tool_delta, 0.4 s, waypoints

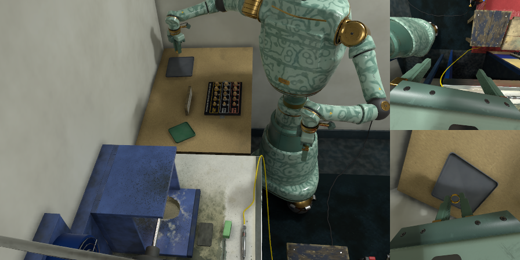R -223 1255 1869, 0 100 0, 63 0 -78, 22. L 348 1219 1022, 1 100 0, -31 0 -95, 110. Base. Camera 1358, -7 72 69, 100 10 0

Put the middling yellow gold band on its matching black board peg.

R445551513500500452478 B500500500
